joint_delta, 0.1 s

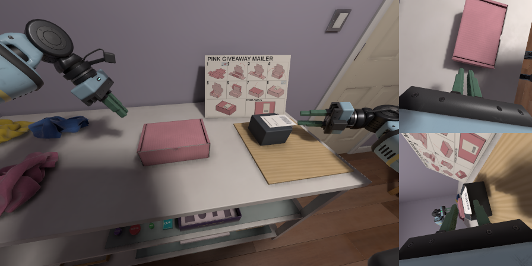R joints 72 62 -15 65 -49 77 -173, 601 -483 101, 53 81 -24, -1 -28 -96, 37. L joints 136 32 -85 65 113 -88 -53, 649 174 164, 4 -42 -91, -100 -2 -3, 9. Torso joints 282. Base. Head -9 40. Camera 235 -14 392, 75 -12 -64, -16 -99 0

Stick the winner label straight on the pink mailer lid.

R475482519527479476511496 L499500500500500501500501 B500500500 E501500
